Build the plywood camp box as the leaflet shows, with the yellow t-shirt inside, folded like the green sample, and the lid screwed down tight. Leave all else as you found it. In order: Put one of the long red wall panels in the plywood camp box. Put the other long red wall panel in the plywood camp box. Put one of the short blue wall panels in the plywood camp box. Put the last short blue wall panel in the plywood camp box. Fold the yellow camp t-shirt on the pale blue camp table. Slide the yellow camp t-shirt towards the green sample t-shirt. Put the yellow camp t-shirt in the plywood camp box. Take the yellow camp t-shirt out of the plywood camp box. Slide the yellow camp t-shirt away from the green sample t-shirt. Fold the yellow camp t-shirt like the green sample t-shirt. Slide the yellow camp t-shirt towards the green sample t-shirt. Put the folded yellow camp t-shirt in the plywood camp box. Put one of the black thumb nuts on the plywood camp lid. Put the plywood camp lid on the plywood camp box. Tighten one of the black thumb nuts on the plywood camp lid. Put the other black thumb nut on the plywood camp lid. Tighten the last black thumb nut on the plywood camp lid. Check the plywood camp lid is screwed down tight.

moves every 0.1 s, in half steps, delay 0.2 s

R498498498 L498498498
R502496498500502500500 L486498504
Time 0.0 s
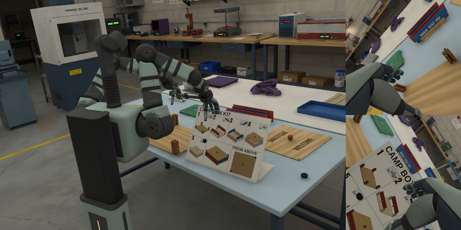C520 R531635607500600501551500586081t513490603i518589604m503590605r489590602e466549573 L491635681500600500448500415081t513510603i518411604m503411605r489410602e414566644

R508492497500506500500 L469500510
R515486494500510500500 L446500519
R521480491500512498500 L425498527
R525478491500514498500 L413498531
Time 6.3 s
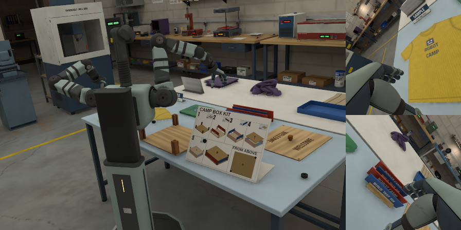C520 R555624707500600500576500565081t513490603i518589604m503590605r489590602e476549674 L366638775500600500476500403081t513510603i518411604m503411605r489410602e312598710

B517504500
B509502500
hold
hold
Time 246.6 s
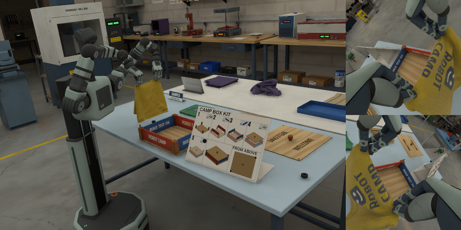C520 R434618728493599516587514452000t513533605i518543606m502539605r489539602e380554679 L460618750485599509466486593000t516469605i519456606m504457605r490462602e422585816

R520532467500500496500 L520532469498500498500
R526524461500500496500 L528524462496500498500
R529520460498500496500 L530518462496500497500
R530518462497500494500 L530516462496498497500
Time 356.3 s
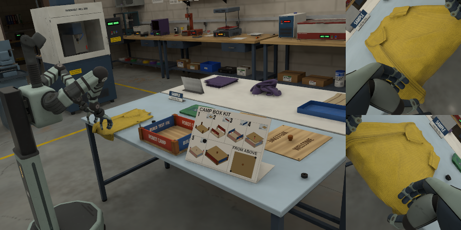C520 R363692746481598495567517572032t512517604i518562605m504562605r489561602e383588696 L332691782492598482419483444032t512483605i518438605m504439605r489438602e280596814

R529474521507494493500 L525474523507508491500
R529476521507494493500 L527476523505506491500
R529476521507494493500 L527476523505506491500
R527476521507494493500 L525474523505506491500
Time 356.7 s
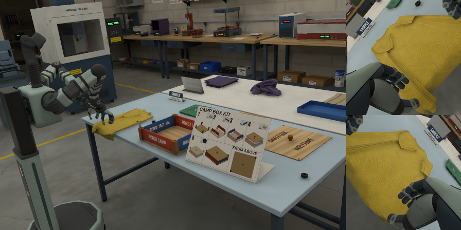C520 R368685750484599498566512574032t512517604i518562605m504562605r489561602e383585692 L337684786496599485416489446032t512483605i518438605m504439605r489438602e276592814

R526476519507494493500 L525476523505506491500e485504506
R526478519509494493500 L525478521505506491500e489506505
R522482515507496495500 L520482518505504493500e491504505
R517486510504496498500 L514484512503502496500
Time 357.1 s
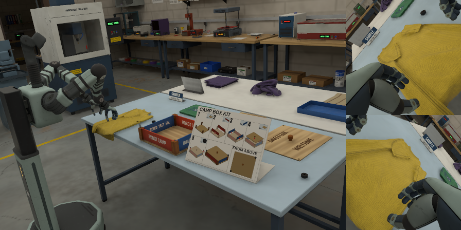C520 R374680754489599502563505578032t512517604i518562605m504562605r489561602e384583688 L343679791502599488413496450032t512483605i518438605m504439605r489438602e272592815

R507492505502498498500 L507492505502502498500
hold
hold
hold
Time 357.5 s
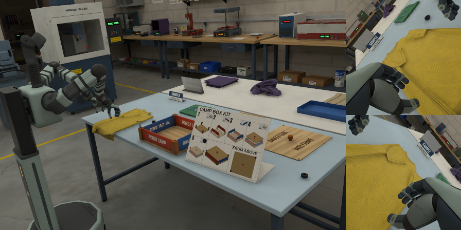C520 R378677757492600506561500580032t512517604i518562605m504562605r489561602e385583685 L346676794505599491412500452032t512483605i518438605m504439605r489438602e271592815

R500498498
hold
L498500498
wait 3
B503500500
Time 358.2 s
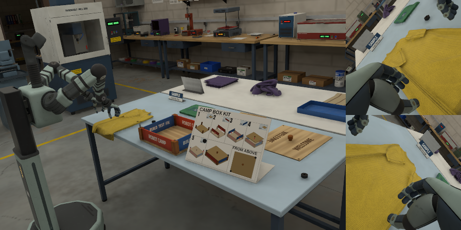C520 R378677757492600506561500579032t512517604i518562605m504562605r489561602e385583686 L346677794505599491412500452032t512483605i518438605m504439605r489438602e271592815

B510500500
B520500500
L502502502 B530500500
B539500500
B545500500
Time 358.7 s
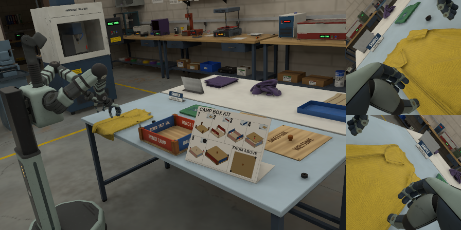C520 R381676760493600506561499579032t512517604i518562605m504562605r489561602e388583688 L349676796505599491412500452032t512483605i518438605m504439605r489438602e274592818

B548500500
B549500499
B548500499
B544500500
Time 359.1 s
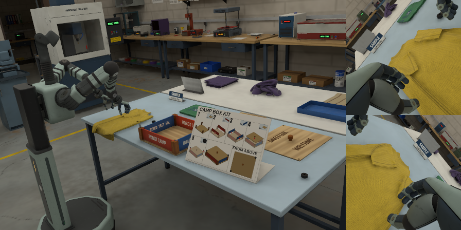C520 R396677773492600506561500579032t512517604i518562605m504562605r489561602e402583701 L364677809505599491412500452032t512483605i518438605m504439605r489438602e288592830

B538500500
B529500500
B520500500
B510500500
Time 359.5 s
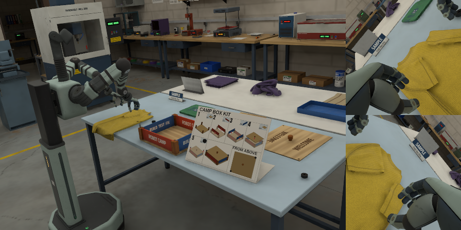C520 R411677785492600506561500579032t512517604i518562605m504562605r489561602e417583713 L379677822505599490412500452032t512483605i518438605m504439605r489438602e303592843

hold
hold
hold
hold
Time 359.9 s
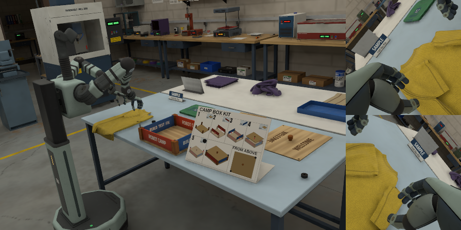C520 R415677788492600506561500579032t512517604i518562605m504562605r489561602e421583716 L383677825505599491412500452032t512483605i518438605m504439605r489438602e307592847

hold
R500500500
hold
hold
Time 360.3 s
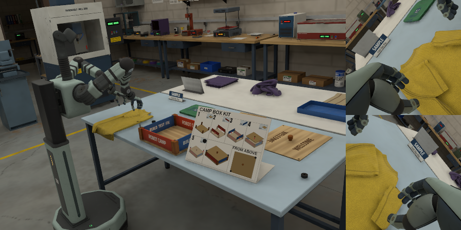C520 R415677788492600506561500579032t512517604i518562605m504562605r489561602e421583716 L383677825505599491412500452032t512483605i518438605m504439605r489438602e307592846

hold
R506500503500494500500 L512498503500502500500
R517500508500488500500 L529496509500504500500
R527500511500482500500 L546494515500506500500
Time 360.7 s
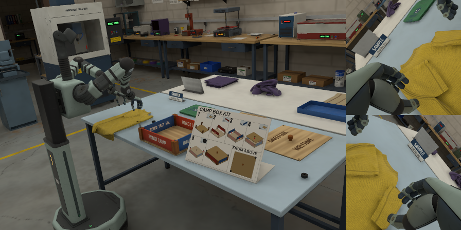C520 R414677788492600506561500579032t512517604i518562605m504562605r489561602e421583716 L382677825505599491412500452032t512483605i518438605m504439605r489438602e307592846

R534500512500476500500 L559494519500508500500
R536500514500474502500 L563494521500508500500
R536498518500474502500 L563492521500508500500
R536498518500474500500 L563492521500510498500
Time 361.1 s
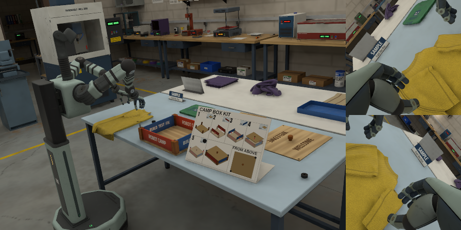C520 R420677791492600505550500587032t512517604i518562605m504562605r489561602e423586713 L392676828504599490410500456032t512483605i518438605m504439605r489438602e312593845

R534498516502474500500 L561492519502510498500
R526498513502478500500 L548494516
R519498508500484500500 L533494510500504500500
R508498503500492500500 L515498504
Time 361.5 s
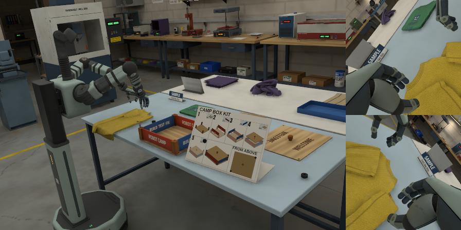C520 R428677795490599503532500595032t512517604i518562605m504562605r489561602e425589711 L406675833504599490407500463032t512483605i518438605m504439605r489438602e320594842

L502498502
hold
hold
hold
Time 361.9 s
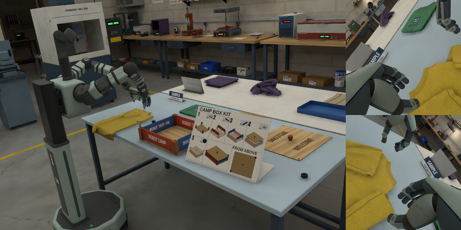C520 R431677796490599503524500597032t512517604i518562605m504562605r489561602e426590711 L411674835503599490407499464032t512483605i518438605m504439605r489438602e323595841

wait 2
R496500498
hold
L498498500
hold
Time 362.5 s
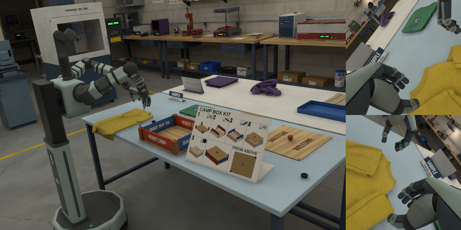C520 R431677796490599503525500597032t512517604i518562605m504562605r489561602e426590711 L411674835503599490407500464032t512483605i518438605m504439605r489438602e323595841

hold
R500504504498506500500 L504504498500508498500
R505508511498514500500 L510512497500516498500
R508514519496522500500 L516520496500522500500e516526500
R513518523496528502500 L521524493500528500500e522530497
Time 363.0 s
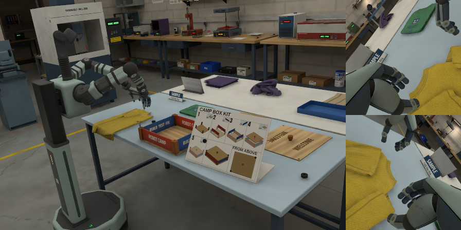C520 R431678796490599502528501596032t512517604i518562605m504562605r489561602e425590712 L411675835504599490405500468032t512483605i518438605m504439605r489438602e323595841

R513520523496530502500 L523526493500532500500e526532495
R513520523496532502500 L523528493502532500500
R511520521496532500500 L523528493500530498500
R510522519496528500500 L519530494500530498500
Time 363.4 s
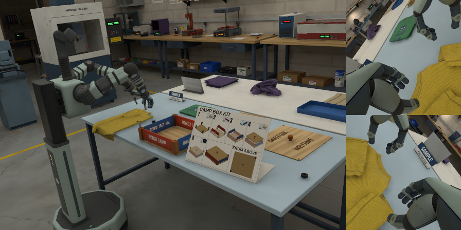C520 R434682801488599502547504588032t512517604i518562605m504562605r489561602e424592719 L416680834501599490401500489032t512483605i518438605m504439605r489438602e327601841

R508532515496520500500 L513538494500520500500
R505544509498510500500 L510544497500510500500
R500552502500504500500 L504552498
R500552498e507546511 L500552498
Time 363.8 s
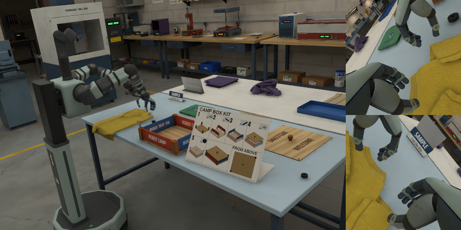C520 R436688805488599501562507578032t512517604i518562605m504562605r489561602e422596728 L421688833500599489400500507032t512483605i518438605m504439605r489438602e333607839

R498542498 L498542498
R498530498 L498528498
R498514498 L496514498
hold
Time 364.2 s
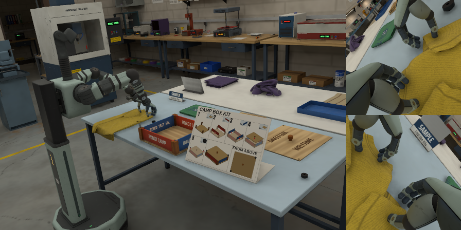C520 R437699806488599501563507578032t512517604i518562605m504562605r489561602e423604731 L421698833499599489400500508032t512483605i518438605m504439605r489438602e335614837

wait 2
R498502498 Lm500499500
R498504498 L498502500
hold
Rm499501501 L498502498t500501500
Lm500500501
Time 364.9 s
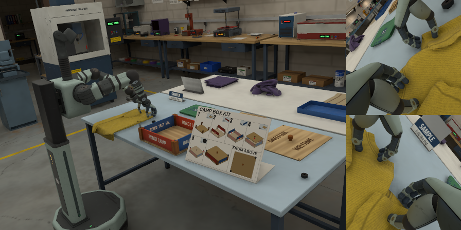C520 R437700806488599501563507578032t512517604i518562605m504561605r489561602e424605731 L421699833500599490400501508031t513482605i518438605m504439605r489438602e336616837

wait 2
Rt500502500i500499500m500499500r500499500
R498504496t500505500i500495500m500496500r500496500 Lm499499500
R497504494
R495502495t500505500i500495500m500496500r500496500
R495502495t500505500i500495500m500496501r500496500
Ri500495500m500496500r500496500 Lt501501500m500499501
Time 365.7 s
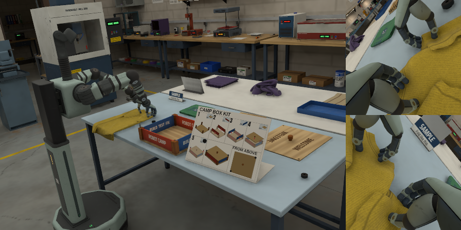C520 R436700805488599501563507578026t512520604i518558605m503558605r489558602e424605731 L421699833500599490400501508032t512483604i518438605m503439605r489438602e336616837

R498502496t500504500i500495500m500496500r500496500
R498502496t500505500i500495500m500495500r500496500
R498502496t500505500i500495500r500496500 Lm501499501
R498502496t500506500i500495500m500495500r500496500
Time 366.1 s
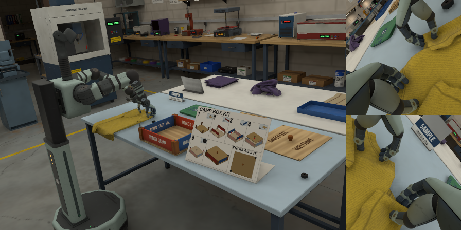C520 R436700805488599501563507578017t513523605i518553605m503554605r489554602e424605731 L421699833500599490400501508032t513483604i518438605m503439605r489438602e336616837

R498502496t500507500i500495500m500495500r500495500 Lm501498500
R498504496t500507499i500494500m500495500r500495500 Lm500498500
R498504496t500508499i500494500m500494500r500495500 Lt500501500
Rt500503499i500493499m500494500r500495500
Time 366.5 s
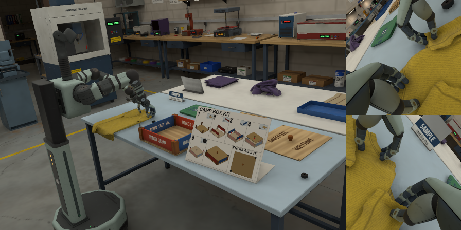C520 R435700804488599501563507578008t513527605i518547606m503548605r489549602e424605731 L421699833500599490400501508032t513483604i518438605m504439605r489438602e336616837

Ri500494498m500493499r500495500
Rm501493499r500495500
Rt501513497i499494498m501497498r501495500 Lt499500501
Rt501521493i498490496m501496497
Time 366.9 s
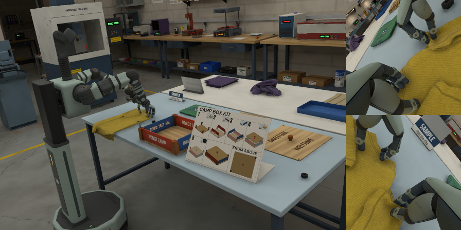C520 R435700804488599501563507578003t513527605i518542606m503543606r489543602e424605730 L421699833500599490400501508032t513483604i518438605m504438605r489438602e336616837

Rt502527490i498486494m501495496
Rt502526489m500493496
hold
Lt499501500
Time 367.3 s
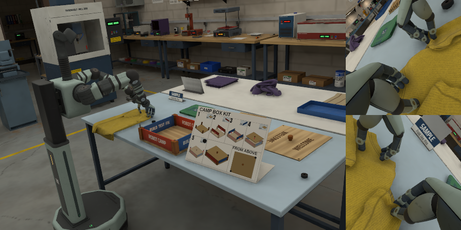C520 R435700804488599501563507578001t513529605i517542605m504542606r490539603e424605730 L421699833500599490400501508032t513483605i518438605m504438605r489438602e336616837

Lm499500501
R500502498i501485493 Lt499501499
R500498498
R502490498
R504480498i499485493
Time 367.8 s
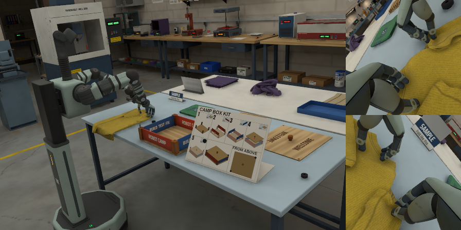C520 R435700804488599501563507578001t512529605i516542605m502542606r490539603e424605730 L421699832500599490400501508032t512483605i518438605m503438606r489438602e336616837

R504472498 Lm500499500
R510472497
R517476494
R523486487 Lt501500500
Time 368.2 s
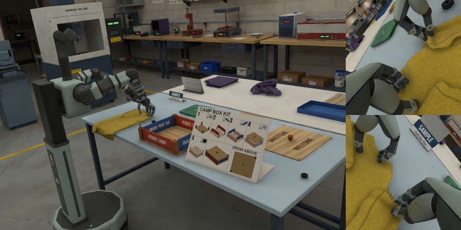C520 R436696804488599501563507578000t513530605i517543606m502542606r490539603e424602729 L421699832500599490400501508032t512484604i518438605m503439605r489438602e336616837

R525492487 Lm501499500
R527496487
R527496487
R524496485 Lt500500501m500499501
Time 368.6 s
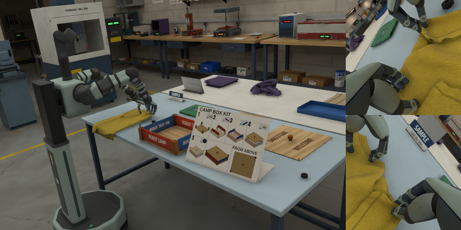C520 R441693802488599501563507578000t513530605i517543606m502542606r490539602e425600726 L421699833500599490400501508032t512483604i518438605m503439605r489438602e336616837

R524496485
R521496487 L498502498
R515498492
hold
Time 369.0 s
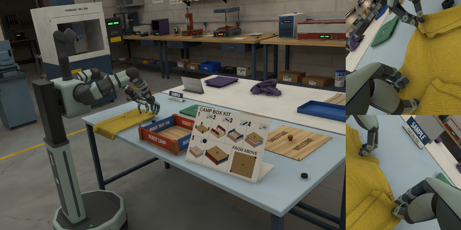C520 R446693799488599501563507578000t513530605i517543606m502542606r490539602e426600724 L421699833500599490400501508032t513483605i518438605m504438605r489438602e336616837

hold
hold
Lm499499501
hold
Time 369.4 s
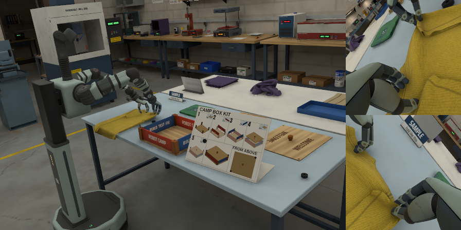C520 R449692798488599501563507578000t513530605i517543606m502542606r490539602e426601723 L421699833500599490400501508032t513483605i518438605m504439605r489438602e336616837

Lt499500499m499499500
hold
hold
Lt499501500
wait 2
R489502493 Lm500499501
R479504490 Lt500502501
R483504492 Lm501498501
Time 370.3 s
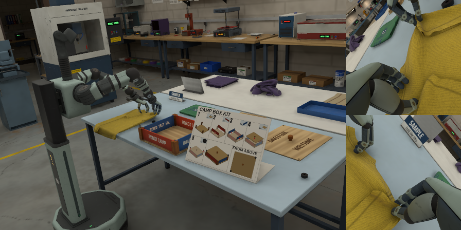C520 R449692798488599501563507578000t513530605i517543606m502542606r490539602e426601723 L421699832500599490400501508031t512482604i518438605m503439605r489438602e336616837

hold
hold
hold
hold
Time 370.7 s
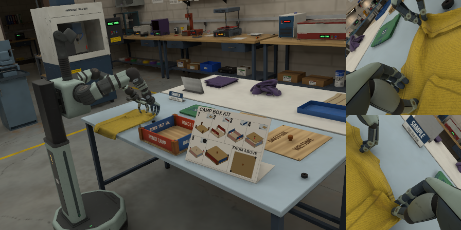C520 R446693797488599501563507578000t513530605i517543606m502542606r490539602e426600722 L421699833500599490400501508032t513482605i518438605m504438605r489438602e336616837

Lt499502500
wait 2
B506500500
Lm499499501 B517500500
Lm499499500 B529500500
Lm499500500 B537500500
B541500500
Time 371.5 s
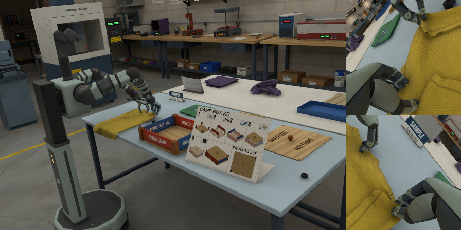C520 R448693798488599501563506578000t513530605i517543606m502542606r490538602e429600724 L423699834500599490400501508033t513484605i518438605m504437606r489438602e338616839

Lt499499500 B541500500
Lm500499500 B537501500
Lt499498499 B529501500
Lt499498499 B517500500
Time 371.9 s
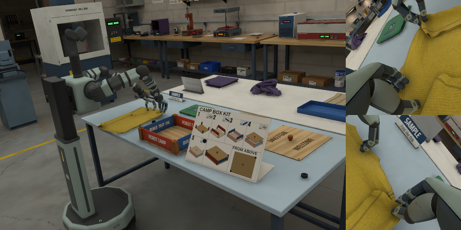C520 R461694810488599501563507578000t513530605i517543606m502542606r490538602e441601735 L437699846500599489400500508034t513485605i518438605m503439605r489438602e351616850

hold
Lt498500500
Lt499496500i500503500m500500501r500503500
Lt501493499i500505499m500502500r500506500
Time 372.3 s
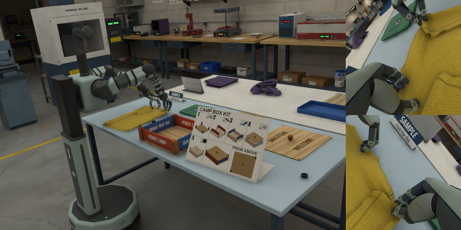C520 R468694816487599501563507578000t513530605i517543606m502542606r490538602e448600740 L443700852500599489400500508032t513484604i518438605m503440604r489438602e357615856

Lt501491499i500506499m500503500
R500502502 Lt501494499m500503499r500505500
Lt500499500i500501500m500502500
Lr500503500
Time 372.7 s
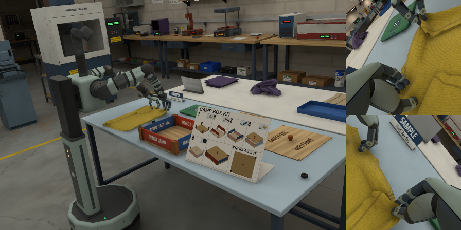C520 R467693815488599501563507578000t513530605i517543606m502542606r490538602e448600740 L443700851500599490400501508023t513478603i518443605m503441605r489443602e357616855

Lt500503501
Lm500500501
R498498500 L498496500r500501500
R500494502 L496484500r500501500
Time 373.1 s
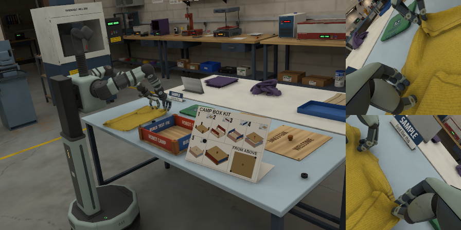C520 R467693815488599501563507578000t513530605i517543606m502542606r490538602e448600740 L443700851500599490400501508021t513476603i518444605m503442604r489447602e357616856

R500490504 L496472500m500501500
R501486508 L494456501t499502501i500498501m500499500r500499500
R499482510 L488448501500498500500t500505501i500495501m500496500r500492500
R497482510500500498500 L478446503500496500500
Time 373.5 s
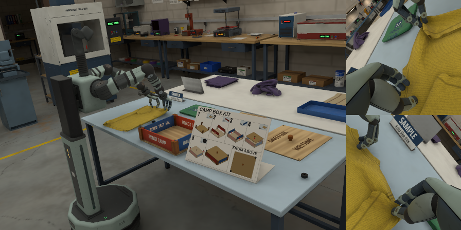C520 R468692816488599501563507578000t513530605i517543606m502542606r490538602e447600741 L442696851500599489400500508022t513478604i518444605m503443605r489448602e357614856

R495484511500502496500 L468452504500492500500t500503500r500493500
R495486511498502496500 L460460505500490502500
R493486509497502494500 L456466505500488500500r500498500
R493486509497502494500 L453468508500486500500
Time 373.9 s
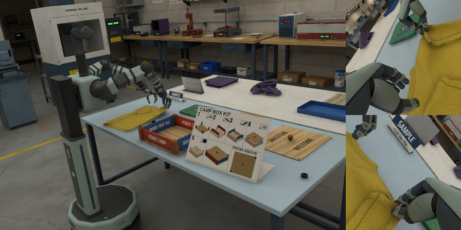C520 R468689819489599501563506577000t513530605i517543606m502542606r490538602e446598742 L437685852500599490400500503031t513483605i518439606m503439605r489439602e351605859

R491488511499502494500 L452468506500486500500
R491488511499502494500 L452468506500488500500
R491488509497502494500 L452468506500488500500e455484513
R491488509 L452468506500486502500
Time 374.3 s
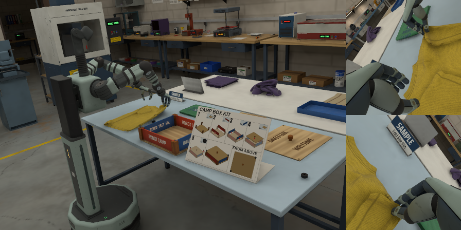C520 R466687821493600499565505576000t513530605i517543606m502542606r490539602e444596745 L428679854501599490400500493031t513483605i518439606m503439605r489438602e341598862

R491490511497502494500 L452470506500486502500
R490490513497502492500 L452470506500486500500
R486490514497502492500 L450474506500486500500
R480490519495502491500 L448480504500486500500
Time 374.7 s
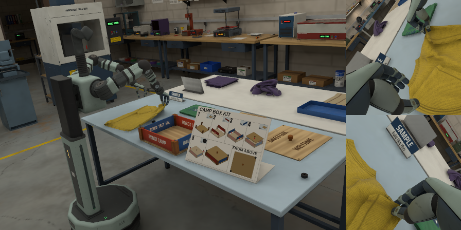C520 R465684824497600497566504575000t513530605i517543606m502542606r490539602e442595749 L418672855502599490401500483031t513483605i518439606m503439605r489438602e331594865

R476492521493502491500 L446482504500486500500
R475492523493502491500 L446484506500486500500
R475494523495504489500 L446484506500486502500
R474494521495504489500 L448484504500486502500
